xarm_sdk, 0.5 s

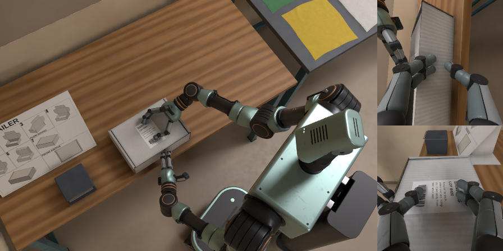R 582 24 906, 27 83 -48, 96 -29 3, 60, tips 0 -40 146, 12 38 147, -12 37 147. L 461 62 852, 58 -71 -40, -45 14 -88, 14, tips 0 16 145, 12 -15 147, -12 -15 147. Base. Camera 160 475 2476, 18 -33 -93, -79 -61 6
right.set_servo_cartesian([582.4, 24.2, 905.9, 176.1, -61.0, 76.5])
right.set_gripper_position(404)
right.move_thumb(0.0, -39.6, 145.9)
right.move_index(11.5, 37.8, 146.7)
right.move_middle(-11.5, 37.2, 146.6)
left.set_servo_cartesian([461.1, 61.7, 852.4, -114.6, -14.0, -134.6])
left.set_gripper_position(96)
left.move_thumb(0.0, 16.2, 145.4)
left.move_index(11.5, -14.9, 146.6)
left.move_middle(-11.5, -15.3, 146.7)
base.move(0.0, 0.0, 0.0)

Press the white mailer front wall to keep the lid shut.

right.set_servo_cartesian([580.7, 22.4, 913.8, 179.6, -60.3, 73.9])
right.set_gripper_position(411)
right.move_thumb(0.0, -39.3, 145.9)
right.move_index(11.5, 38.0, 146.9)
right.move_middle(-11.5, 40.5, 147.3)
left.set_servo_cartesian([461.9, 61.9, 851.9, -114.6, -14.0, -134.6])
left.set_gripper_position(100)
left.move_thumb(0.0, 16.6, 145.2)
left.move_index(11.5, -14.4, 146.7)
left.move_middle(-11.5, -16.5, 146.8)
